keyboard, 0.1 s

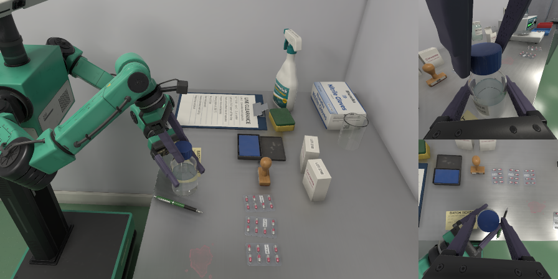R -66 537 634, 42 91 -5, -12 0 -99, 58. L -52 614 618, 57 34 -74, -79 1 -61, 69. Camera 676, 0 62 78, 100 0 0

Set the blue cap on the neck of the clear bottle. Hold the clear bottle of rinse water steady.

R> z5 L> x10
